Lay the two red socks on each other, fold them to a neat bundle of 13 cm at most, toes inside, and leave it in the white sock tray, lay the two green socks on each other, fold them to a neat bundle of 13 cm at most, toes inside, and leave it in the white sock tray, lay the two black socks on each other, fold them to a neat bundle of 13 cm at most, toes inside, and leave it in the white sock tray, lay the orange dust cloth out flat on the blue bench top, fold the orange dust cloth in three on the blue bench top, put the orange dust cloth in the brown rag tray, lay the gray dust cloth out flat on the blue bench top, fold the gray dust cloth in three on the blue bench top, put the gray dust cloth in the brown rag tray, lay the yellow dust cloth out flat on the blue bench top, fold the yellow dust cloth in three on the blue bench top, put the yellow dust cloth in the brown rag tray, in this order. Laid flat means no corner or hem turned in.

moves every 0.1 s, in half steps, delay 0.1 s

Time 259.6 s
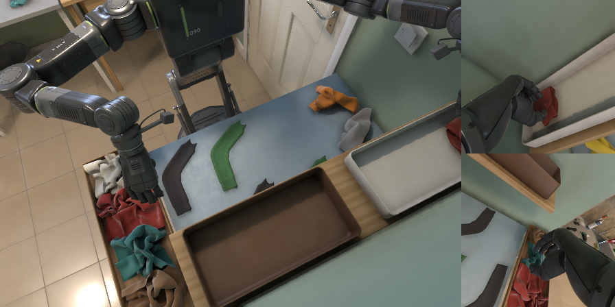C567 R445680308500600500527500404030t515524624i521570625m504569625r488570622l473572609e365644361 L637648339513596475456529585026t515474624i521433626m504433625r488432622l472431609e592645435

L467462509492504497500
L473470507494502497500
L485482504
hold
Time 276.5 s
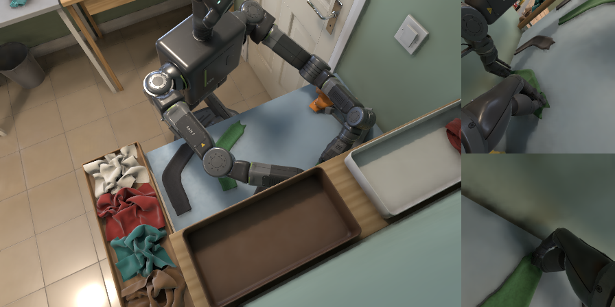C567 R570755294500600501531501405000t515538625i520552626m508550627r488547622l472549609e484711336 L581755352496600494563507577000t514451623i524451625m503451625r487449622l471447610e577729441

L500498502i499484501m500489501r501492499l501491499
L500498502498500500500t501516501i497485499m501490500r501494499l501495499
Lt500509501i497489499
Lt500507500i499498499m501496500l501497500
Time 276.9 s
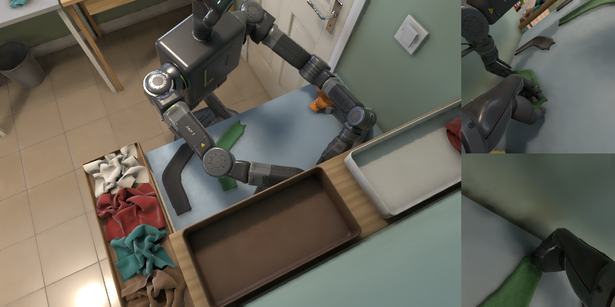C567 R570755294500600501531501405000t515538625i520552626m508550627r488547622l472549609e484711336 L581755352495600493563508577020t515469624i521432625m504436625r488435622l472433609e577729441

Lt499506501i501503501
Lt499506501
hold
hold
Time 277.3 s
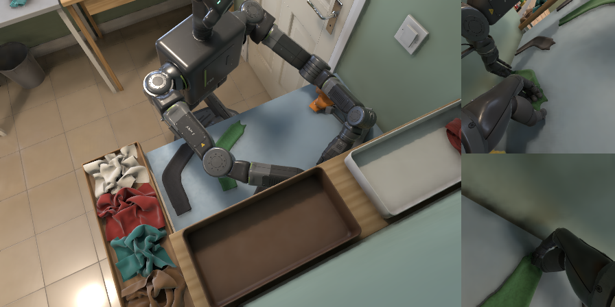C567 R570755294500600501531501405000t515538625i520552626m508550627r488547622l472549609e484711336 L581755352495600493563508577025t515473624i521433626m504434625r488433622l473431609e577730442

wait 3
L503502506
L507502511
L510502517t500503501
L512502519
L514502520
